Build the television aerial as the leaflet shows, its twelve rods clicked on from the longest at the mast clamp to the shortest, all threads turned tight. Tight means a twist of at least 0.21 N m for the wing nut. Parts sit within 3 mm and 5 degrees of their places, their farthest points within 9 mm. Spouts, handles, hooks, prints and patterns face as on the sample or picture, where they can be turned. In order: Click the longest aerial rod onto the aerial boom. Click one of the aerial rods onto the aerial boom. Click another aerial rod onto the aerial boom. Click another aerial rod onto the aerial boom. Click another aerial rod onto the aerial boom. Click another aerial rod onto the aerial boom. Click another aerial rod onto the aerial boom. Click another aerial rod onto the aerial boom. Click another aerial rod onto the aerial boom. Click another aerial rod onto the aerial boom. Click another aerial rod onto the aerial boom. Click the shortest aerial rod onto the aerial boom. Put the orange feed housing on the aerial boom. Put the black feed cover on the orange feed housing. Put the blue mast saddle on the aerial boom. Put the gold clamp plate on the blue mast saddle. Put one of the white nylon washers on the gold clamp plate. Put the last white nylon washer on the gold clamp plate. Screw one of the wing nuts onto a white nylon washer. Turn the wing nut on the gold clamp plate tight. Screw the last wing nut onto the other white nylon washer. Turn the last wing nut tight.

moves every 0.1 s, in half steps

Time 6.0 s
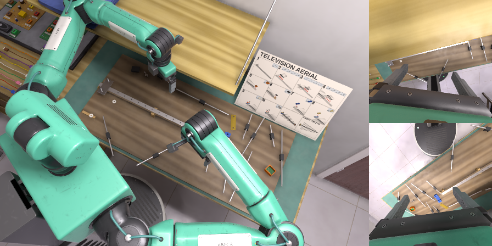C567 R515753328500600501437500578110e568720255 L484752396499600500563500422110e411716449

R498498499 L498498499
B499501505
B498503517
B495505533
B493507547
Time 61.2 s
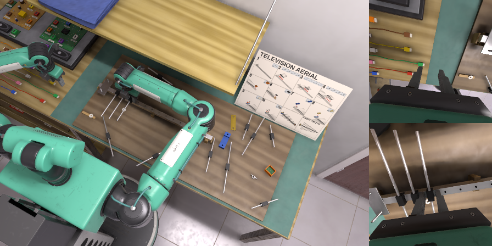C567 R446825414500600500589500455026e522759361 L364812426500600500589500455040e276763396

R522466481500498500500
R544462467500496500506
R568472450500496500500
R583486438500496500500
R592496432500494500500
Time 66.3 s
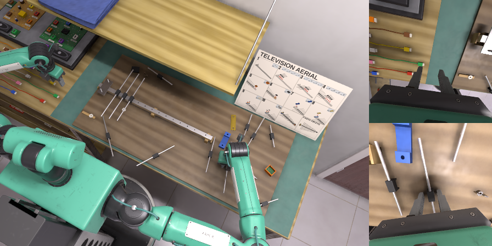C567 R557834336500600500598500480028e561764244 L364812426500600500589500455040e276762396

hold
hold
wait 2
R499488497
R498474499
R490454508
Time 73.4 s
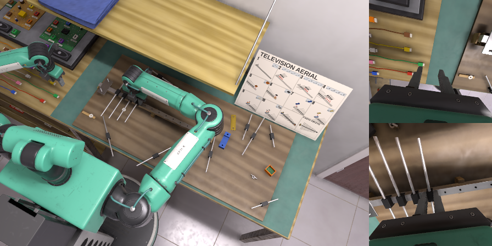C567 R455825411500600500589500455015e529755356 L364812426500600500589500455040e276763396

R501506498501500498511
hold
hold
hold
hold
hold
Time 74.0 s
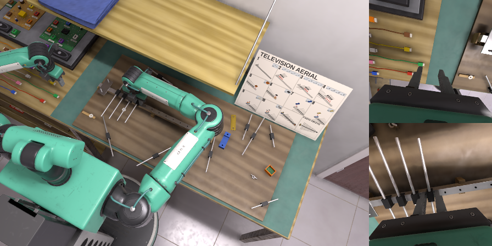C567 R455825411500600500589500455026e529755356 L364812426500600500589500455040e276763396

R502498497500500500500
R501488496
R506476495
R530466489
R558464482500502500506e538474463
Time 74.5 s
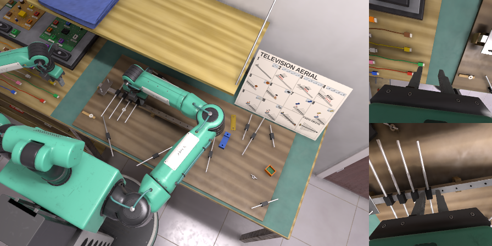C567 R457821410500600500589500455026e531753354 L364812426500600500589500455040e276763396

R587474475e554482445
R604488469500502500500
R610496466500502500500
R610498466500502500500
R610498466500502500500
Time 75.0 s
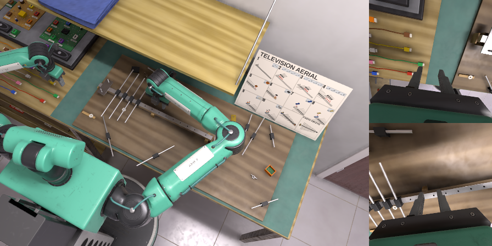C567 R484818403500600500588500453032e547751336 L364812426500600500589500455040e276763396

R610498466500504500500
R610500466e543504423
R610500466e536502426
R610498466500502500500e533502423
R610498466
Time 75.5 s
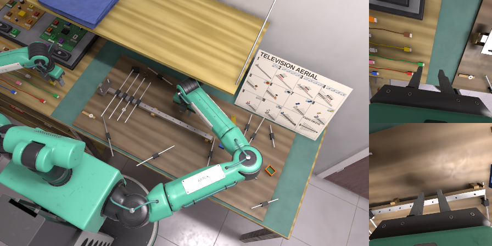C567 R513818394500600500587501451032e559752314 L364812426500600500589500455040e276763396

R612498468500502500500
R612500468498504499500
R609500468
R609500468
R610498466501502498500e510504446
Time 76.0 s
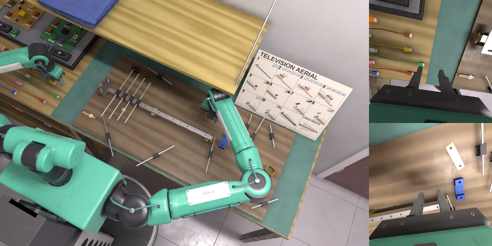C567 R543818386500600500586500450032e564755296 L364812426500600500589500455040e276763396

R610498466e507500454
R609498468500504500500e505502465
R609500468e503504471
R609500468
R606498469501502498500
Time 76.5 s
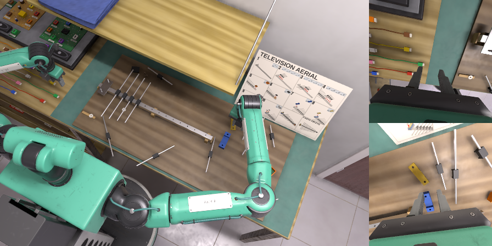C567 R572818378499600499585500448032e566756286 L364812426500600500589500455040e276763396

R597504472
R580512475501502498500
R553516483
R526516491
R508510496
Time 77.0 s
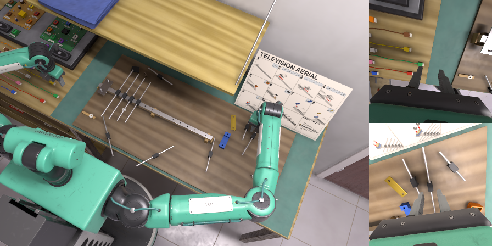C567 R590822373500600500585500447032e566758283 L364812426500600500589500455040e276763396

R501504498
hold
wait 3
R497496501
R496496502
hold
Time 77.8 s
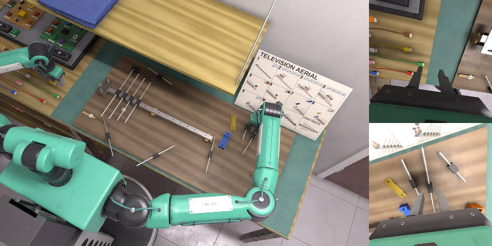C567 R591822373500600500585500447032e566758283 L364812426500600500589500455040e276763396

hold
hold
R499506497
R499516497
R498528499
R498538499500502500500
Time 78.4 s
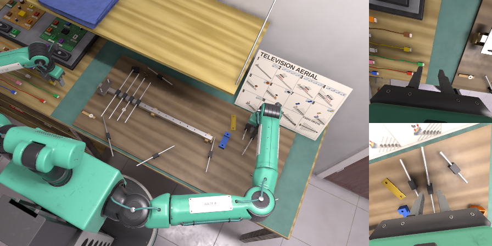C567 R590826373500600500585500447032e566759284 L364812426500600500589500455040e276763396

R497538498
R497532498500500500500
R498520499
R498512499
R498504499
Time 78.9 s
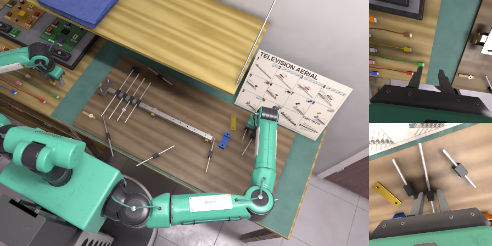C567 R590833373500600500584500446032e566762285 L364812426500600500589500455040e276763396

hold
hold
R498498499500500500468
hold
hold
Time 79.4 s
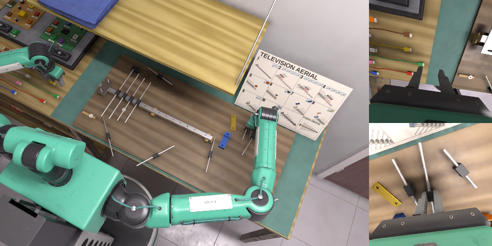C567 R590834373500600500584500446015e566762285 L364812426500600500589500455040e276763396

hold
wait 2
R499486497
R498472499e499484502
R486452503
R468440507
